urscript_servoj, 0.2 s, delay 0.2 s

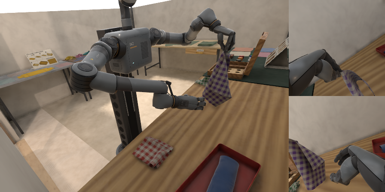R joints 51 72 -76 120 143 14 7, 523 -39 972, 3 93 -35, 100 -3 0, 37, tips 17 20 123, 26 73 124, 6 73 124, -15 73 121. L joints 41 68 -24 127 54 -78 55, 585 196 1181, 17 -11 -98, -98 7 -18, 0, tips 15 -40 123, 24 -48 124, 6 -47 124, -13 -47 121. Torso joints 706. Base. Camera 749 -716 1379, -58 66 -47, 78 61 -11
servoj([0.8814, 1.2501, -1.3348, 2.1029, 2.4944, 0.2390, 0.1274]) # right
rq_move(158) # right
set_thumb([0.017, 0.020, 0.123]) # right
set_index([0.026, 0.073, 0.124]) # right
set_middle([0.006, 0.073, 0.124]) # right
set_ring([-0.015, 0.073, 0.121]) # right
servoj([0.7100, 1.1848, -0.4109, 2.2190, 0.9346, -1.3678, 0.9549]) # left
rq_move(255) # left
set_thumb([0.015, -0.040, 0.123]) # left
set_index([0.024, -0.048, 0.124]) # left
set_middle([0.006, -0.047, 0.124]) # left
set_ring([-0.013, -0.047, 0.121]) # left
set_torso([0.706])
set_base([0.000, 0.000, 0.0000])

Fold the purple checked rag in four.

servoj([0.9452, 1.1806, -1.4171, 2.1827, 2.7008, 0.6084, -0.0024]) # right
servoj([0.7934, 1.1417, -0.5081, 2.2390, 0.7978, -1.5414, 1.1850]) # left
set_thumb([0.020, -0.066, 0.111]) # left
set_index([0.023, -0.032, 0.116]) # left
set_middle([0.006, -0.041, 0.120]) # left
set_ring([-0.012, -0.047, 0.121]) # left
